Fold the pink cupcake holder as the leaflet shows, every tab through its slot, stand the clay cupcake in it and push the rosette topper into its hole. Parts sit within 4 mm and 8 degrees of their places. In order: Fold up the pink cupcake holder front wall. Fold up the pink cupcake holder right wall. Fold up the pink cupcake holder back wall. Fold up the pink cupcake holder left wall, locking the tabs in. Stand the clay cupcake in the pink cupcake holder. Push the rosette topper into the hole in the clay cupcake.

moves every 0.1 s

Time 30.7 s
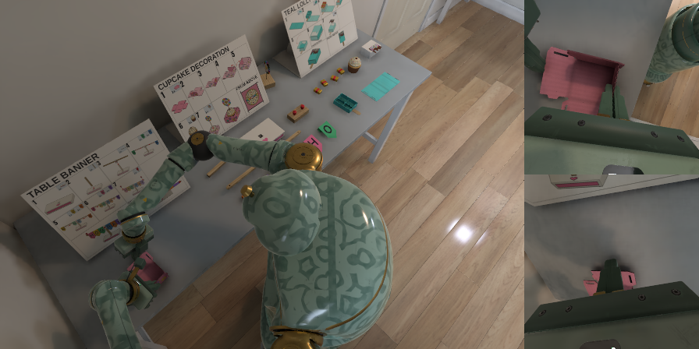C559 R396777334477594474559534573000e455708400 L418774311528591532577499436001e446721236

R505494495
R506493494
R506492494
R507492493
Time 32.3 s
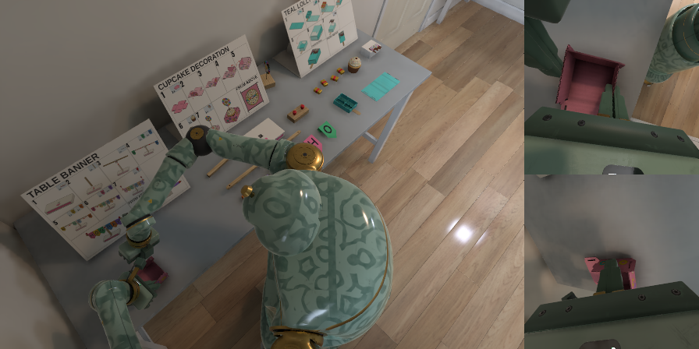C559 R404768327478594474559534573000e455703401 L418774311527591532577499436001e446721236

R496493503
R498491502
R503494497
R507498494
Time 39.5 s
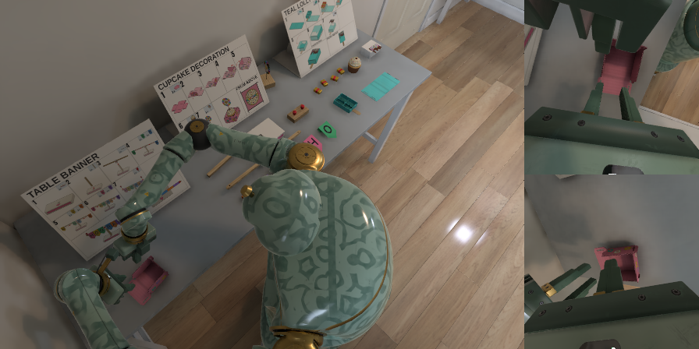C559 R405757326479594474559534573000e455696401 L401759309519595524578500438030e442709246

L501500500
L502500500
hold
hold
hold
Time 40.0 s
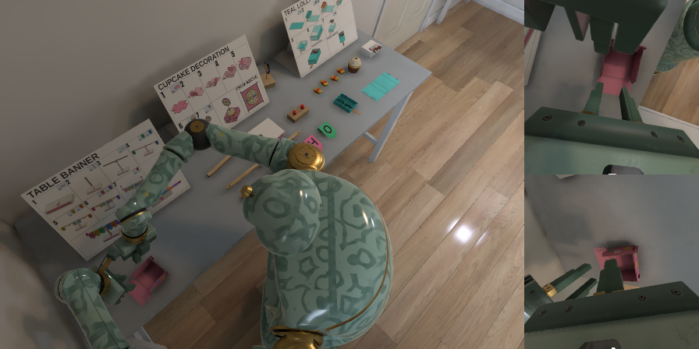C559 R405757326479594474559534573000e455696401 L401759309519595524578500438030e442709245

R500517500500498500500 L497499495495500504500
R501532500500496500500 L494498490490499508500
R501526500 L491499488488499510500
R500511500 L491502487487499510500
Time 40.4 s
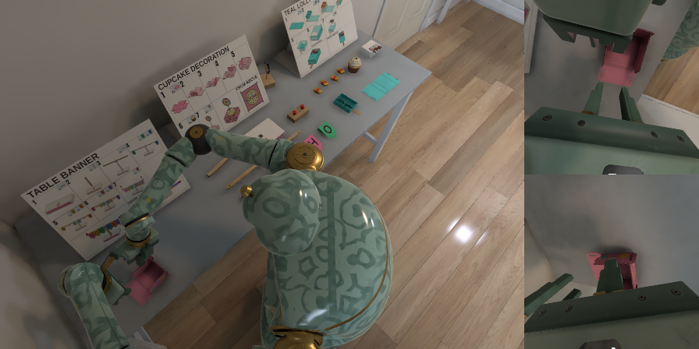C559 R405766326480594473556534575000e455701401 L398759305508599510579500438030e441706245

R501504500 L493511488488499509500
R501504500 L495521491492499507500
L497529496496499503500
R501504500 L499533499
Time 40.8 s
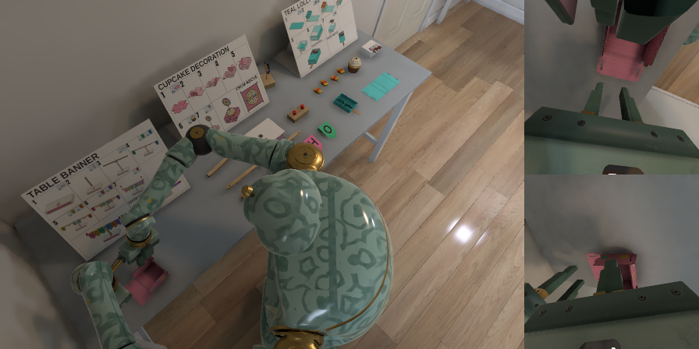C559 R405767326479594473556534575000e455702401 L396769302500600500580500439030e442709246

L499529500
L500522500
L501513500
L502507501
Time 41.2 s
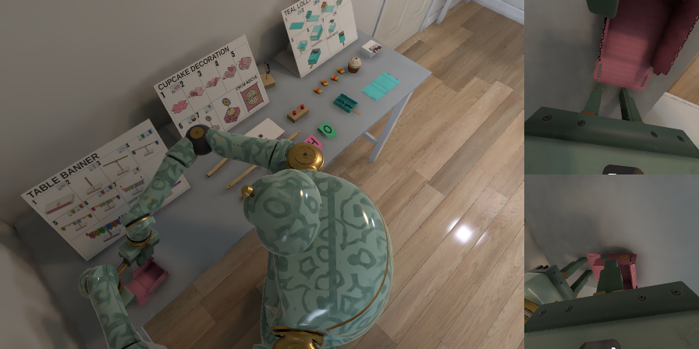C559 R405767326479594473556534575000e455702401 L396778302500600500580500439030e442715248

L503504504
L505504507
L506503507
L505503507
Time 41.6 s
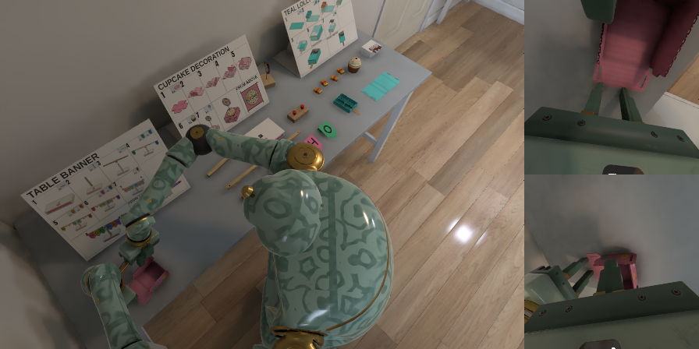C559 R405767326479594473556534575000e455702401 L397778303500600499579500439030e442715248

L503501504
L502498504
L502494503
L502490502501500500500
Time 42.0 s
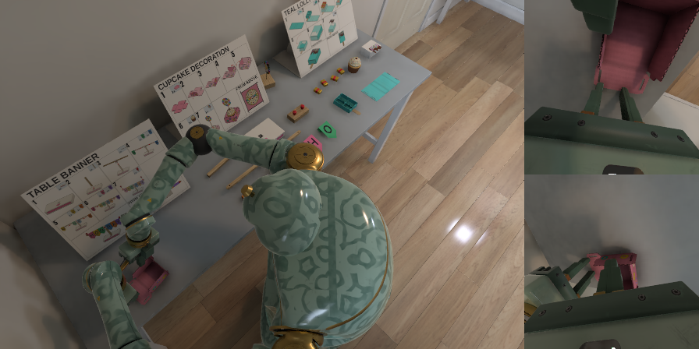C559 R405767326479594473556534575000e455702401 L398776304500600500579500439030e442714248

L502489502504500498500
L503490504506500495500
L504490506508500494500
L505491507509500493500
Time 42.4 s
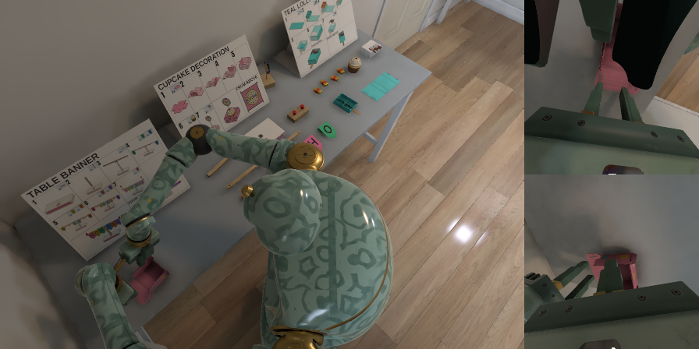C559 R405767326479594473556534575000e455702401 L399772307507599509579500439030e442713247

L506493507509500493500
L507495508508500494500
L507496509508500494500
L507497509508500494500
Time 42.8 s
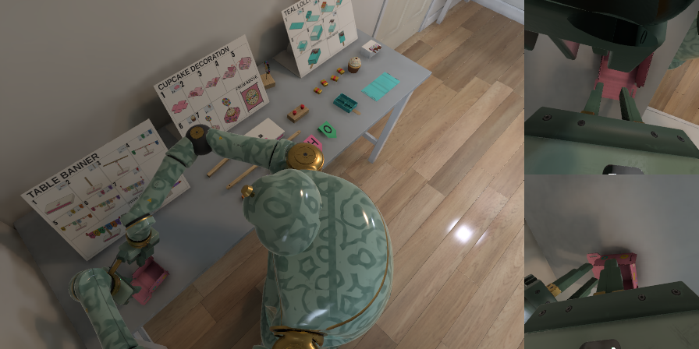C559 R405767326479594473556534575000e455702401 L402770310517596522579500439030e443715246

L506499508
L506501507502500499500
L504502505
hold
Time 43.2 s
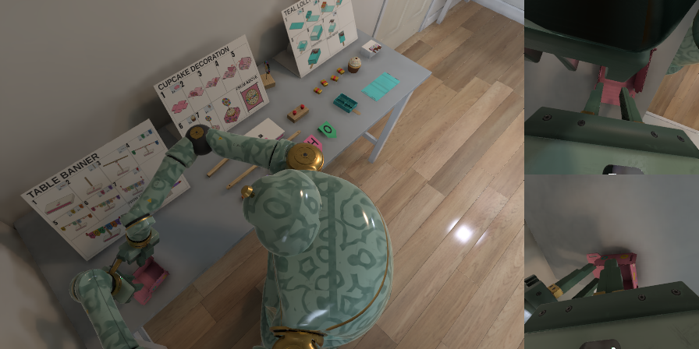C559 R405767326479594473556534575000e455702401 L403770312518595525580501440030e443716246

L501501501500501499500
R500503499 L499498498
R500497499 L499495498
R501489499 L499489498
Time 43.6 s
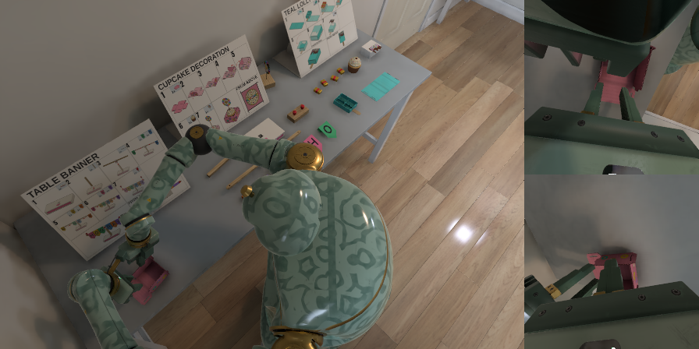C559 R405766326480594473556534575000e455701401 L403768311519595524580500439030e443715246

R501477499 L498478496e498484497
R501470500 L497470494
R501479500 L498478495
R501493500
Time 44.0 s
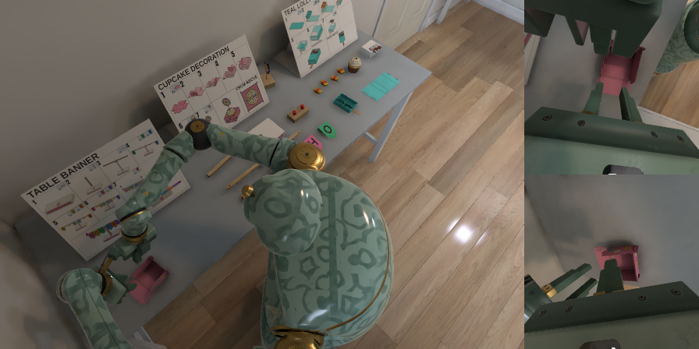C559 R405757326479594473556534575000e455696401 L402759309519595524580500439030e442709244

hold
hold
R501517500500499500500 L497499496495500504500
R501532500500498500500 L493499490490499507500
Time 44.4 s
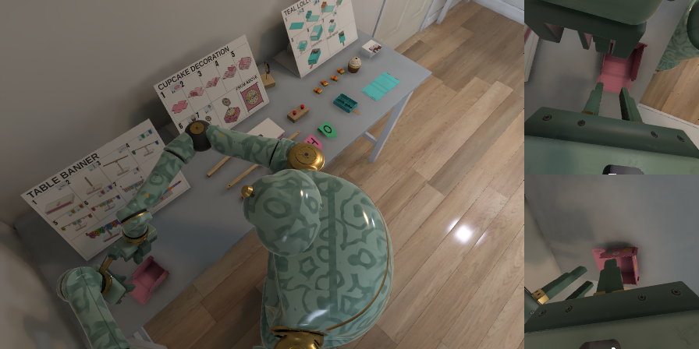C559 R405759326480594473556534576000e455697401 L401759309517596522579500439030e442708245

R501526500 L491500487487499509500
R501511500 L491502487486499511500
R501504500 L493511488488499509500
R501504501 L494522491492499506500
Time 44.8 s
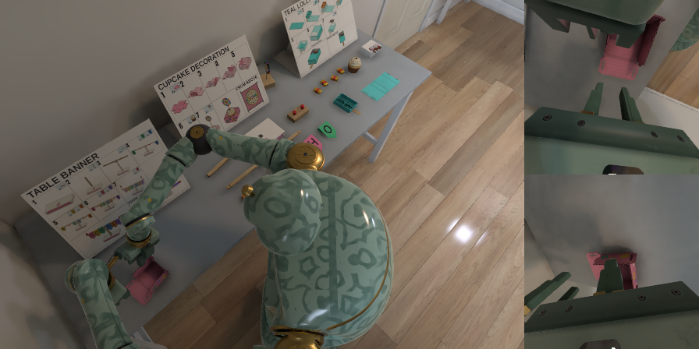C559 R405766326480594472555534576000e455701401 L397761303503600503580500441030e441705246

L496531495
R501504500 L499533499499500501500
L500528500
L501521500
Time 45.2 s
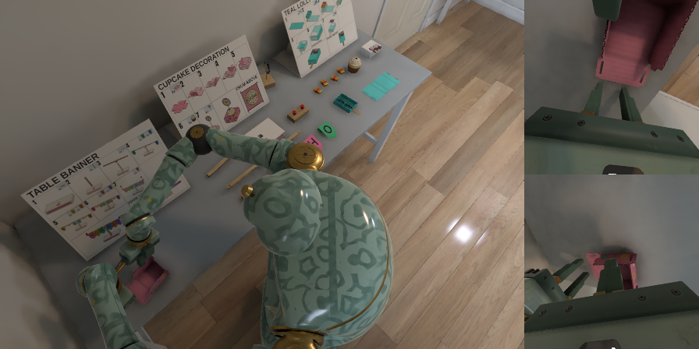C559 R405767326480594472555534576000e455702401 L396776302501600500581499441030e442713247

L501514501
L501508502
L503504505
L506504508
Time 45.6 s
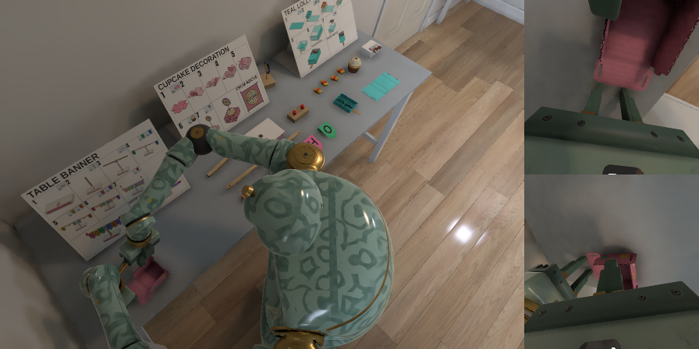C559 R405767326480594472555534576000e455702401 L397778302500600499581500441030e442715248

L506504508
L504503506
L503501505
L503498504
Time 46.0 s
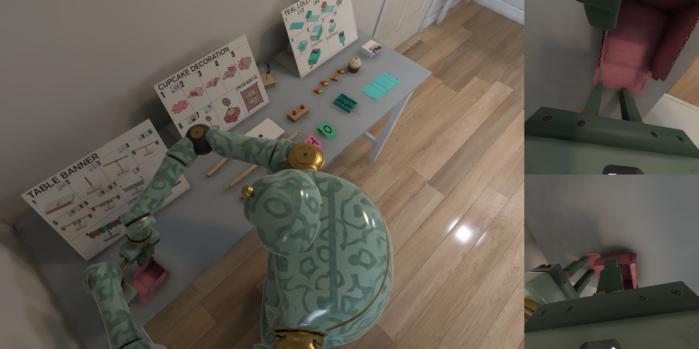C559 R405767326480594472555534576000e455702401 L398778304500600499580499441030e442715249

L502495503
L502491502
L503489503504500498500
L503489504507500495500
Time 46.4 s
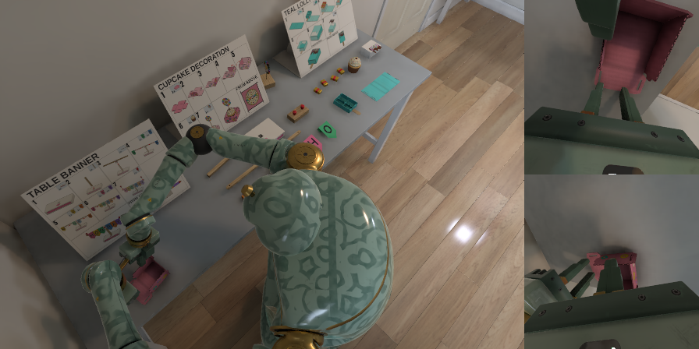C559 R405767326480594472555534576000e455702401 L399774306502600503581500441030e442713248

L504491505508500494500
L504492506508500494500
L505493508509500493500
L506494509509500493500
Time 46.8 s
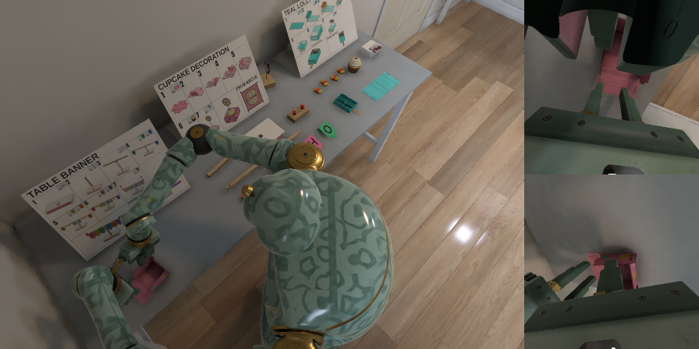C559 R405767326480594472555534576000e455702401 L401771309512598516581500441030e442714246

L507496508508500494500
L507497508507500495500
L506499508505500497500
L505501508
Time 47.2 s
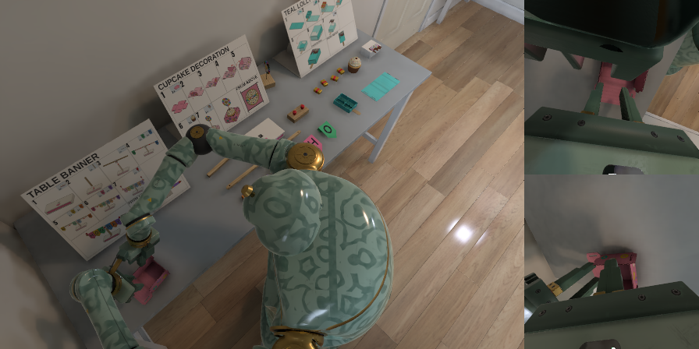C559 R405767326480594472555534576000e455702401 L403770312518595524581500441030e443715246

L504501505
hold
L501500501
R500502499 L499498498
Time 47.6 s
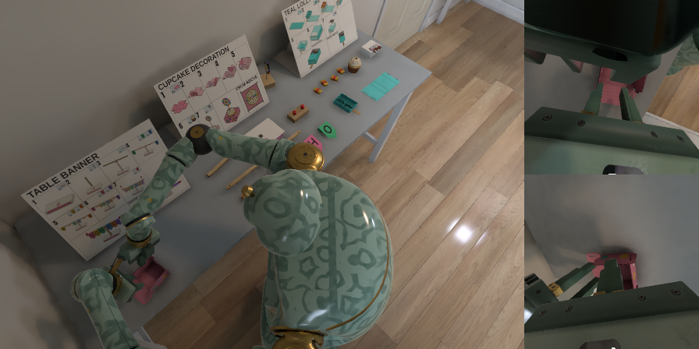C559 R405767326480594472555534576000e455701401 L404770312518595524581500441030e443715246

R500497499 L499494498
R500489499 L499488498
R501476500 L498478496
R501470500 L497470494
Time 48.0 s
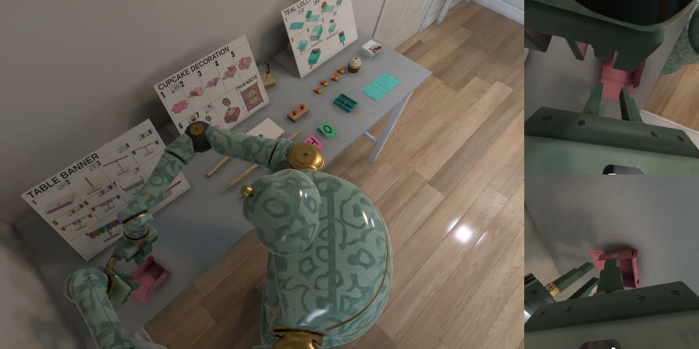C559 R405760326480594472555534576000e455698401 L402763311518595525581500441030e442713245

R501480500 L498479495
R501493500 L499493498
R500499500
hold
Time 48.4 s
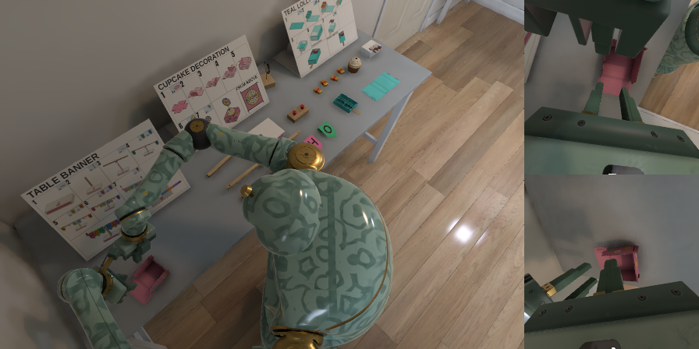C559 R405757326480594472555534576000e456696402 L402759310518595525581500441030e442710244

R501502500 L500499499
R501517500 L497499495496500503500
R501531501 L494499491490500507500
R501525501 L492500488487499509500e498486502
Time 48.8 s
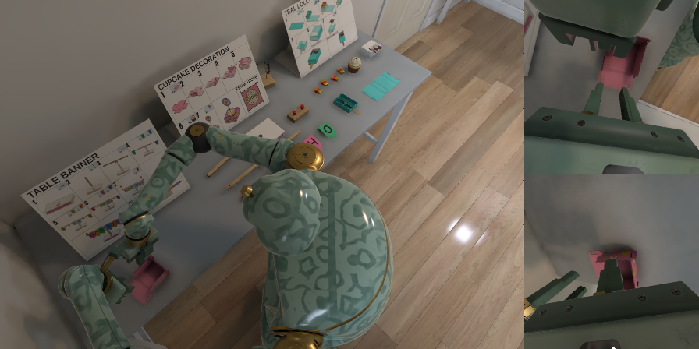C559 R405764326480594472555534576000e455700401 L400759308513598518581500441030e442708245

R501511500 L491502487486499510500
R501504500500499501500 L493511488488500509500
R500504500 L495521491492500506500
R500504500 L497530495496500503500
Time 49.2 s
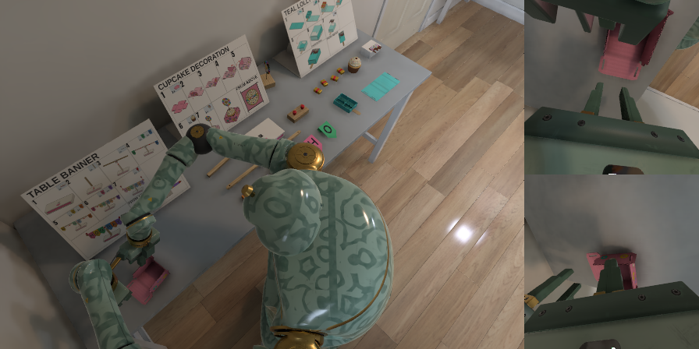C559 R405767326480594472554535577000e455701401 L397766302500600500581500442030e441707246

L498533498
L500528500
L500521500
L501514501
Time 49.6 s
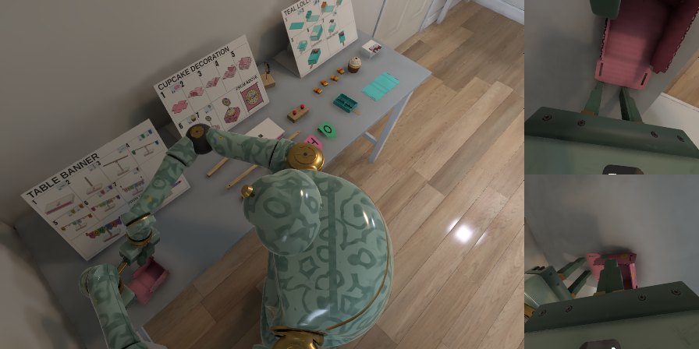C559 R405767326480594472554535577000e455701401 L397777302500600500581500441030e442714247

L501508502
L504504505
L507504509
L507503510
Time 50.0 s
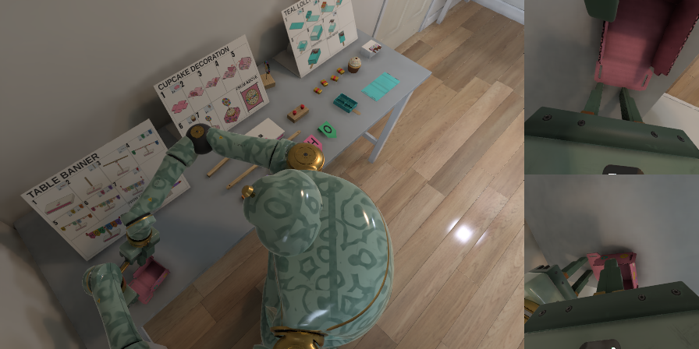C559 R405767326480594472554534577000e455701401 L398778304500600499581500441030e442714248

hold
L503501504
L502498503
L502495503501499500500
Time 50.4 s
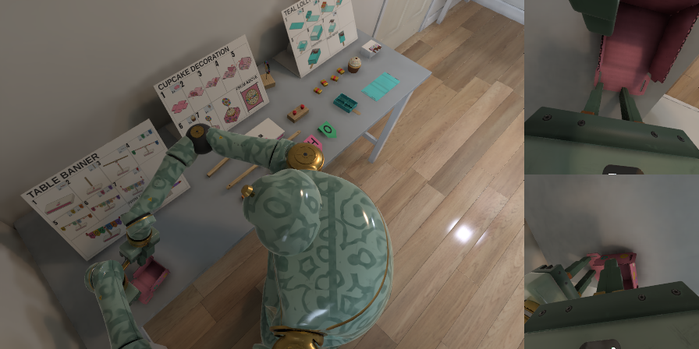C559 R405767326480594472554534577000e455701402 L399777305500600499581500441030e442714248

L502491503501499500500
L502490503504500498500
L503490504506500495500
L504491504508500494500
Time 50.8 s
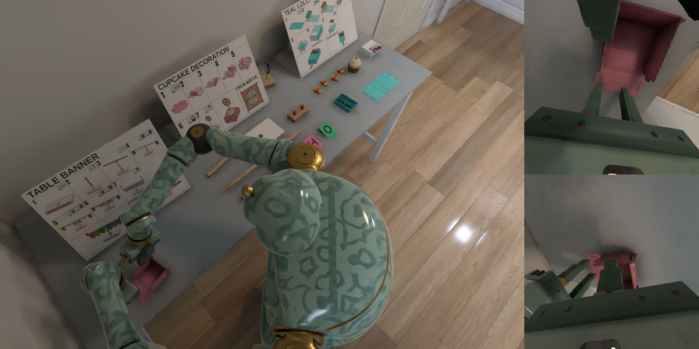C559 R405767326480594472554534577000e455701402 L400773307505600506581500442030e442713247

L504491506509500494500
L505492507509500493500
L506494508509500493500
L506496508508500494500
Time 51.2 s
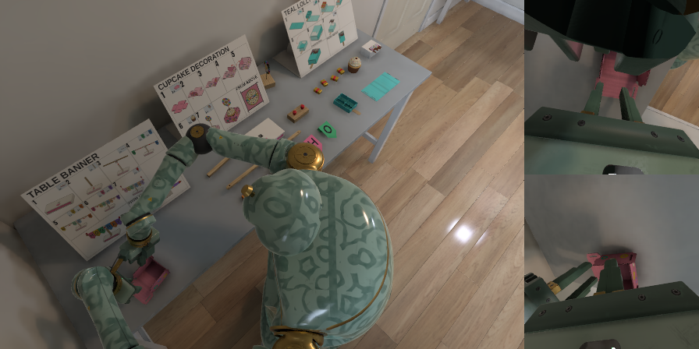C559 R405767326480594472554535577000e455701401 L402770310514597519581500442030e442714246

L506497508507500495500
L506499508505500497500
L505500507
L504501505
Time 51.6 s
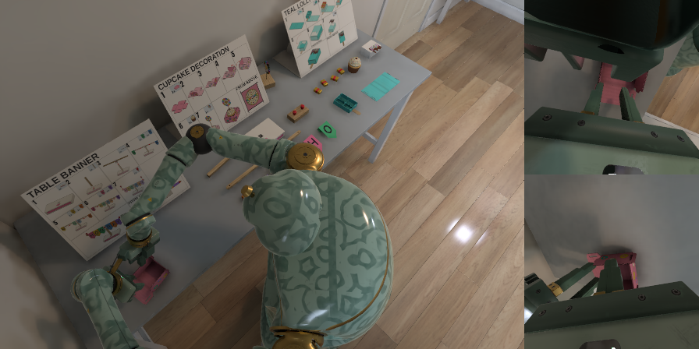C559 R405767326480594472554534577000e455701401 L404770312517595525582500442030e443715245

hold
L502500502
R500502499 L500498499
R500497499 L499494498
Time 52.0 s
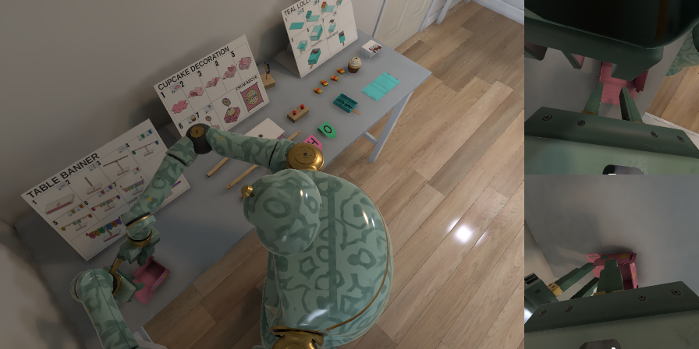C559 R405766326480594472554534577000e455701401 L404769312518595525582500442030e443715245

R501489499 L499488498
R501476499 L498478496
R501470500 L497470494
R501480500 L498479496
